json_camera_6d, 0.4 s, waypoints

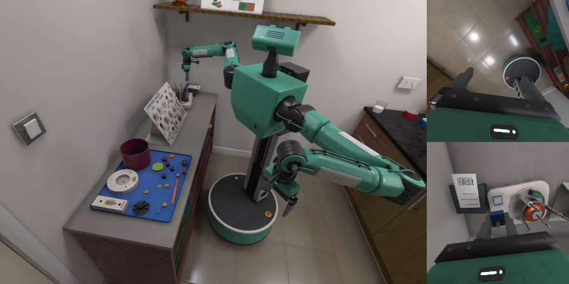R -227 -561 1776, -6 78 63, 2 63 -78, 29. L 205 200 705, -6 77 63, -53 -56 64, 110. Base. Camera 900, 7 -77 -63
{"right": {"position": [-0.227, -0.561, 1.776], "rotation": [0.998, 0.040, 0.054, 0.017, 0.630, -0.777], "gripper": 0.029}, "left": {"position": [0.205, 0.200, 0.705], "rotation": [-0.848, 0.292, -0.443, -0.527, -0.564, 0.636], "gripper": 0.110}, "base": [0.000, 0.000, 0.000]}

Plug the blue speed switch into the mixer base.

{"right": {"position": [-0.235, -0.490, 1.834], "rotation": [0.998, 0.039, 0.054, 0.017, 0.635, -0.772], "gripper": 0.001}, "left": {"position": [0.206, 0.200, 0.705], "rotation": [-0.847, 0.291, -0.444, -0.527, -0.564, 0.636], "gripper": 0.110}, "base": [0.000, 0.000, 0.000]}
